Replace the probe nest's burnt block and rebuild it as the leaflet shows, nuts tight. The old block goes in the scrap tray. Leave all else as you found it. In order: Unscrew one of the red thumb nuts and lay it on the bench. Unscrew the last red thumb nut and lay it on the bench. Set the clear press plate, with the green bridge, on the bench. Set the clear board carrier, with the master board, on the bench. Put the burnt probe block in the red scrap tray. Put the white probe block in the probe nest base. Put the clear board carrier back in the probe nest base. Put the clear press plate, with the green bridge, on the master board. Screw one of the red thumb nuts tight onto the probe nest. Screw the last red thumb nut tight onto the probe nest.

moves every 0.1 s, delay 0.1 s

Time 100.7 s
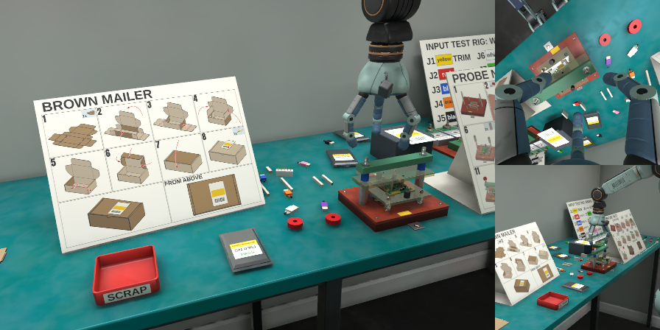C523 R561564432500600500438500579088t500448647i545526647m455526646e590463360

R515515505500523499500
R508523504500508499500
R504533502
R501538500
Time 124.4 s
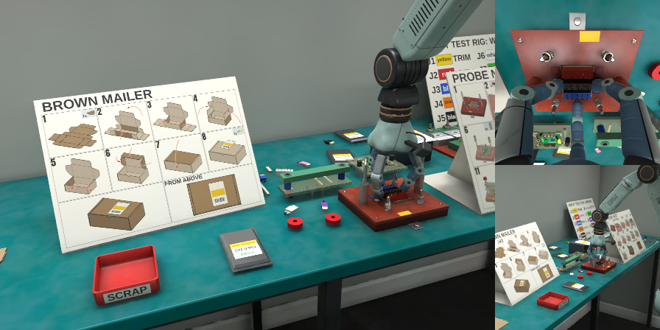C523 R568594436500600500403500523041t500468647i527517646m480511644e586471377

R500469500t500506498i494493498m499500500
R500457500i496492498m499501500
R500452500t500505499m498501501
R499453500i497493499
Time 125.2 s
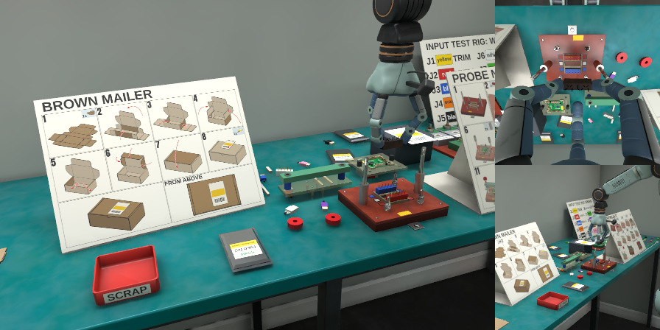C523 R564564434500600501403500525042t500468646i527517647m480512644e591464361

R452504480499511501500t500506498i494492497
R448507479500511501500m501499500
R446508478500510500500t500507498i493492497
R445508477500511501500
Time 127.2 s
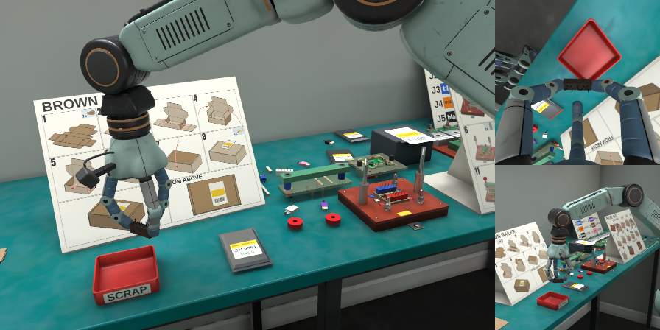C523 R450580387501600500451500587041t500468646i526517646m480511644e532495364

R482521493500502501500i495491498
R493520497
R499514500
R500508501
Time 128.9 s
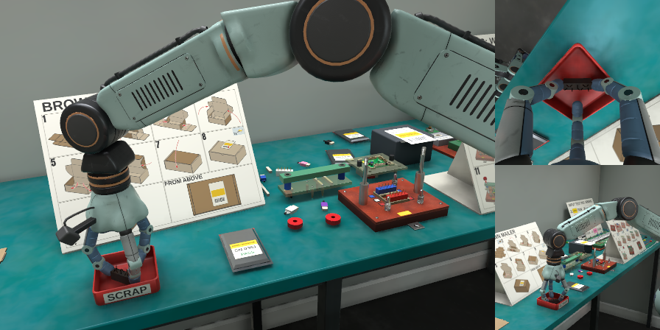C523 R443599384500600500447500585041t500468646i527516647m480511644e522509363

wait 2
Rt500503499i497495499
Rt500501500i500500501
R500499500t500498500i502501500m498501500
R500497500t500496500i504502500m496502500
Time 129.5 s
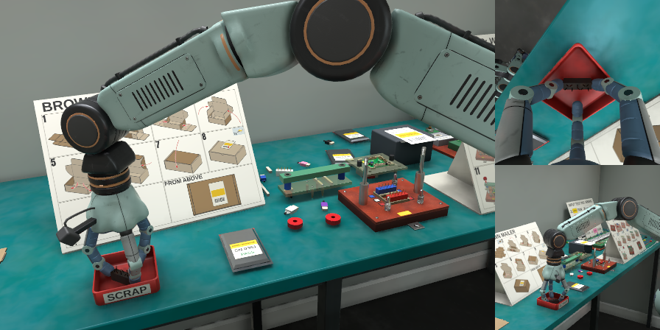C523 R443599384500600500447500585043t500467647i528517647m480511644e522509363

R500492500t500496500
R500484500m496503501
R500471500t500499500m493504502
R500459500m493504502
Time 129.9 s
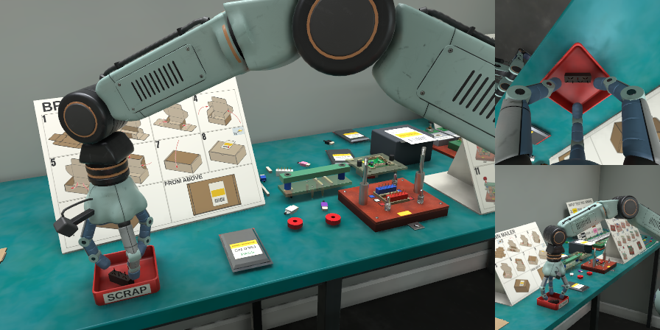C523 R443594384500600500447500585051t500463647i531518647m476514645e523507363

R502458501m494503501
R505463504m496502501
R514474512500499500500
R524483521500498500500
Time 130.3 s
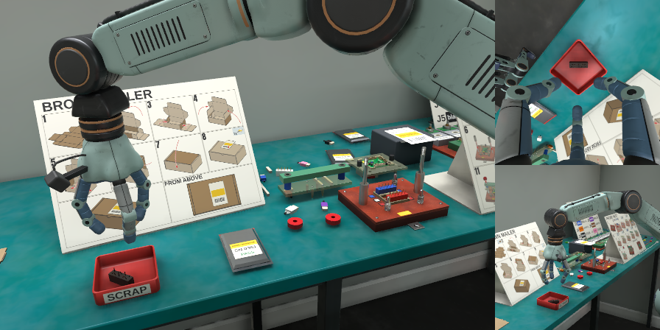C523 R444577385500600500447500585056t500463647i532519647m469517646e526502362

R535491529500497500500
R541497534500496499500
R545500537500496499500
R545500537500496500500
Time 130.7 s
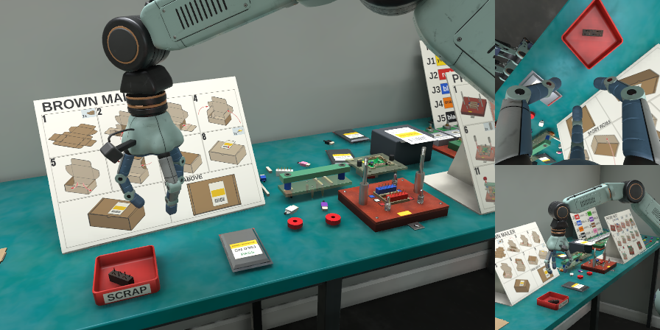C523 R460574398500600500443500582057t500463647i532519647m469518647e537492367

R545500538500495500500
R546500538500496499500
R545500537500496499500
R545499537500496499500
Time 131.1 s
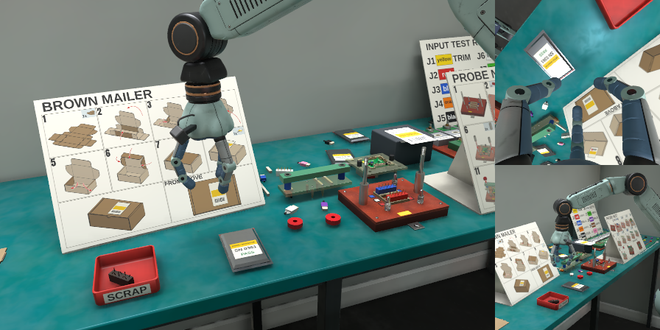C523 R480574414500600500438500578057t500463647i532519647m469518647e550484373

R545500537501496499500
R545500538501496500500
R542500540500495500500
R539500543500495499500
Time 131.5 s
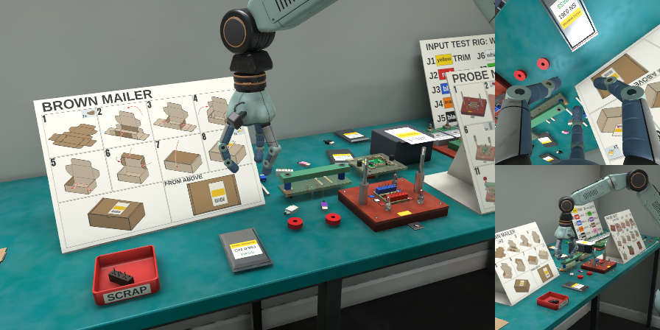C523 R499574430499600500433499574057t500463647i532519647m469518647e560480377

R533500548500495499500
R526500552501496499500
R520501555501497499500
R515501557501497500500
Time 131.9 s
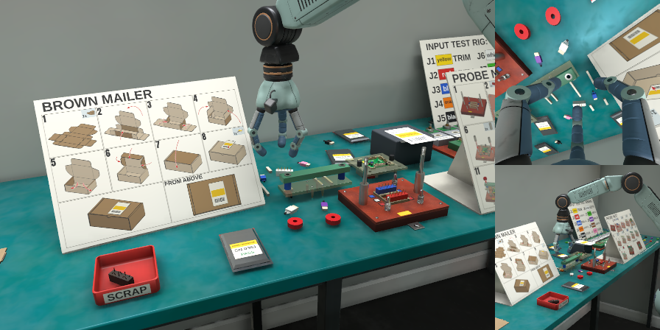C523 R513574452500600500428500569057t500463647i532519647m469518647e564484385

R511501557500496500500
R509502555501496500500
R507509544501497500500
R505517530
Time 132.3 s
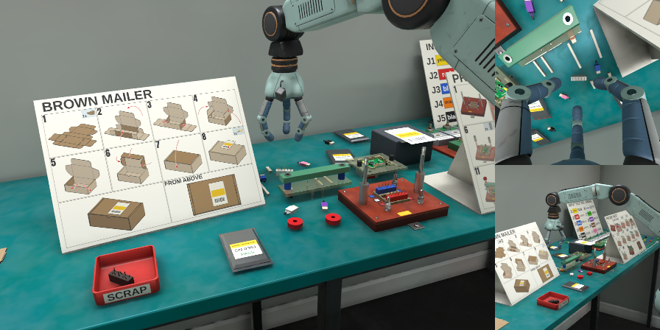C523 R518574476500600500424500565057t500463647i532519647m469518647e562499400

R502526517501499500500
R500532507
R500530502
R500522500
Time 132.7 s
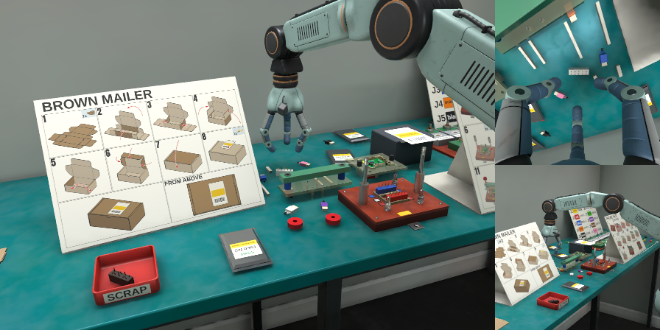C523 R519586482500600500423500564057t500463647i532519647m469518647e560511407

R500513500
R500507500
hold
hold
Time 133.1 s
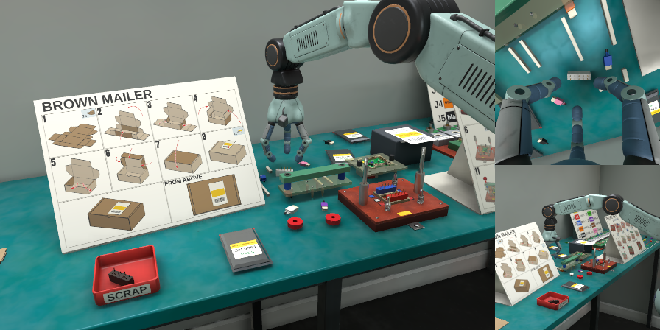C523 R519591482500600500423500564057t500463647i532519647m469518647e560512407

hold
R499507501
R498514501
R498518501
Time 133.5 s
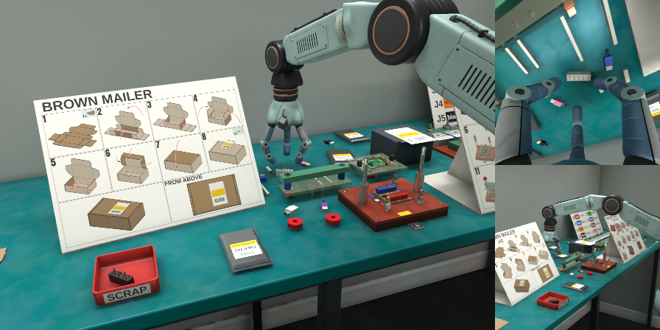C523 R518593482500600500423500564057t500463647i532519647m469518647e560513408

R499517500
R499512500
R500507500
R500503500
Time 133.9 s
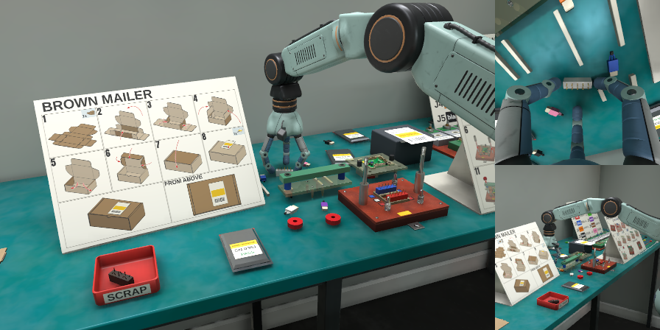C523 R518599482500600500423500564057t500463647i532519647m469518647e559516409

hold
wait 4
R500500501t500505500i495497499m505498500
R499499501
Rt500505500m504498500
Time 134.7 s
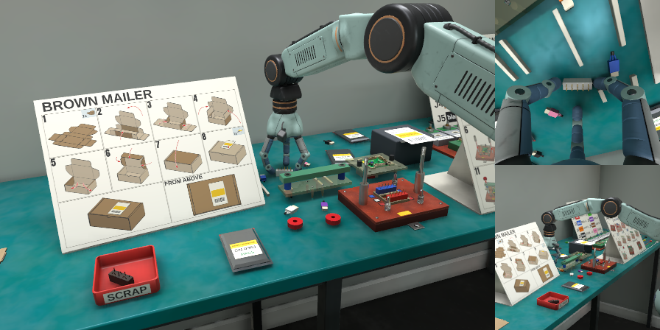C523 R518600483500600500423500564055t500464647i531518647m469517647e559516409

Rt500502499i497498499m502498499
Rt500505499i493495498m506497498
Rt500506498i492494497m507496497
Rt500507498i492494497m507496498
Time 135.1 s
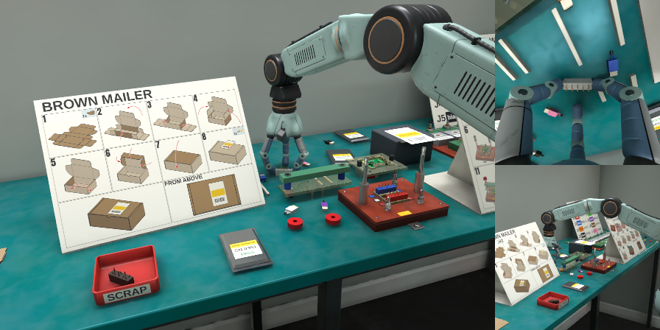C523 R518600483500600500423500564047t500467646i528517646m474515646e559516409

Rt500507498i493493498
R500499500i494492498
R500493500
R501486500500499499500
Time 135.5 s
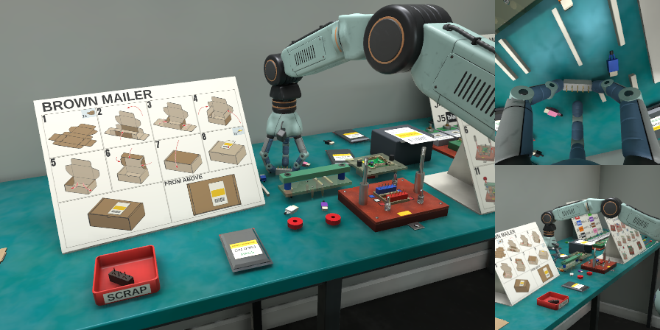C523 R518600483500600500423500564040t500468646i525518646m481511644e559516409

R504476497
R508470493
R519469482500496500500i495491498
R529473473500491500500
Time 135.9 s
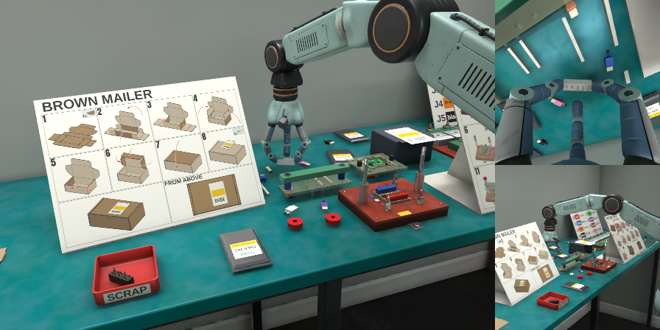C523 R519590481500600500423500563040t500468646i525518646m481511644e560510407

R536475466499490500500
R539478464499490500500
R541480463499490500500
R540480463499489499500
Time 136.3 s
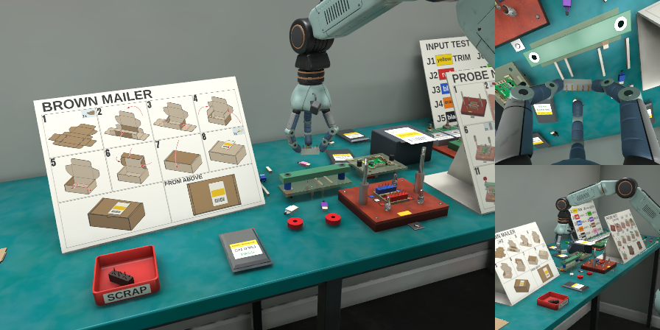C523 R534579468500600501415499552040t500468646i526517646m481511644e571488394

R540480463499489499500
R541479463499490499500i494490497
R541479463499490499500
R538481464499490499500
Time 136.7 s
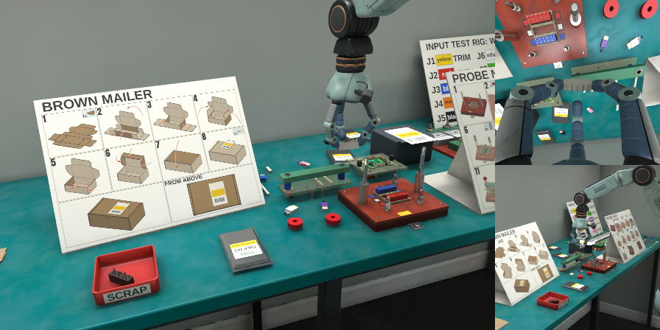C523 R552571452500600501407500538040t500468646i526517646m481511644e582472378

R533488470499491500500
R526498477499492500500
R516512486
R508524493
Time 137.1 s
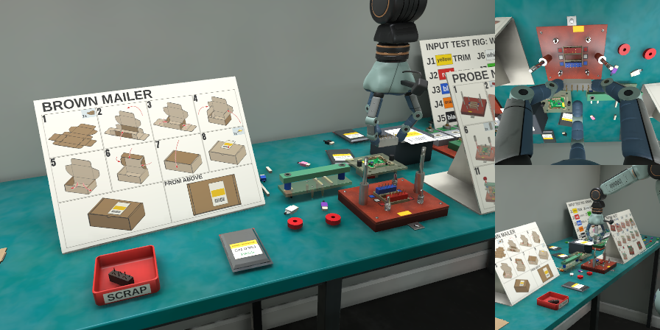C523 R566566438499600501403499525040t500468646i527516646m481511644e590465364

R503536497
R501541500
R500535500
R500524500
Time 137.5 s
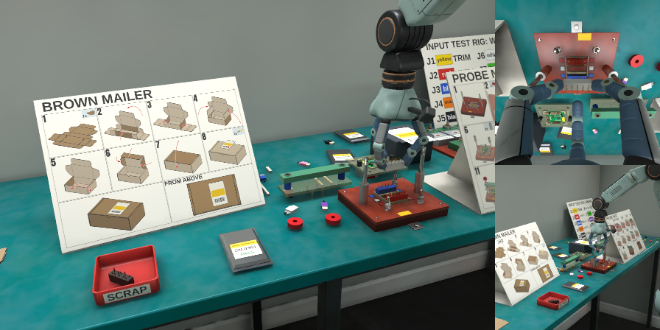C523 R568580436500600500403500524040t500468646i527516646m481511644e589467369

R500513500
R500507500
hold
hold
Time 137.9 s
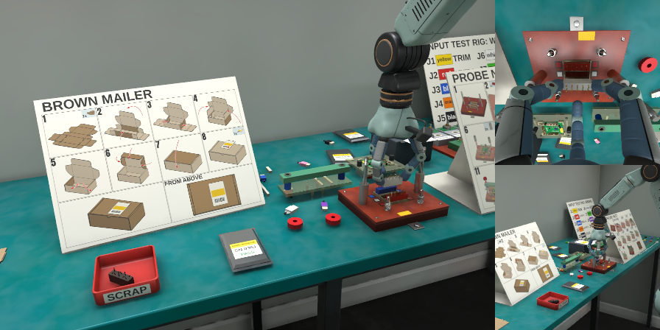C523 R568587436500600500403500524040t500468646i527516646m481511644e587469373

hold
R500501499
R501503499500499500500i495490497
R501505499
R501506500
